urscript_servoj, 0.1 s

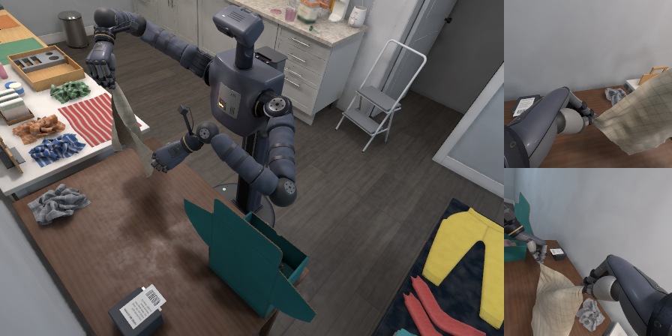R joints 127 60 -94 103 117 -59 12, 508 -170 480, 8 31 -95, 76 60 25, 0, tips 15 43 125, 21 52 126, 5 46 126, -13 47 122, -28 49 110. L joints 65 47 -53 127 53 -72 90, 510 65 307, 10 -62 -78, -99 -9 -6, 0, tips 15 -47 124, 25 -50 126, 3 -48 125, -13 -47 121, -27 -49 109. Torso joints 704. Base. Camera 868 768 1057, -55 -44 -71, -70 71 11
servoj([2.2109, 1.0461, -1.6473, 1.8020, 2.0370, -1.0321, 0.2052]) # right
rq_move(255) # right
set_thumb([0.015, 0.043, 0.125]) # right
set_index([0.021, 0.052, 0.126]) # right
set_middle([0.005, 0.046, 0.126]) # right
set_ring([-0.013, 0.047, 0.122]) # right
set_little([-0.028, 0.049, 0.110]) # right
servoj([1.1412, 0.8158, -0.9265, 2.2193, 0.9260, -1.2571, 1.5624]) # left
rq_move(255) # left
set_thumb([0.015, -0.047, 0.124]) # left
set_index([0.025, -0.050, 0.126]) # left
set_middle([0.003, -0.048, 0.125]) # left
set_ring([-0.013, -0.047, 0.121]) # left
set_little([-0.027, -0.049, 0.109]) # left
set_torso([0.704])
set_base([0.000, 0.000, 0.0000])

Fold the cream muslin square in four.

servoj([2.2388, 1.0692, -1.6842, 1.8880, 1.9450, -1.0216, 0.3783]) # right
set_thumb([0.018, 0.070, 0.114]) # right
set_index([0.020, 0.035, 0.119]) # right
set_middle([0.005, 0.041, 0.122]) # right
set_ring([-0.013, 0.048, 0.122]) # right
set_little([-0.027, 0.049, 0.109]) # right
servoj([1.1908, 0.8411, -0.9161, 2.2476, 0.9816, -1.3300, 1.5379]) # left
set_thumb([0.018, -0.068, 0.114]) # left
set_index([0.020, -0.037, 0.120]) # left
set_middle([0.005, -0.042, 0.122]) # left
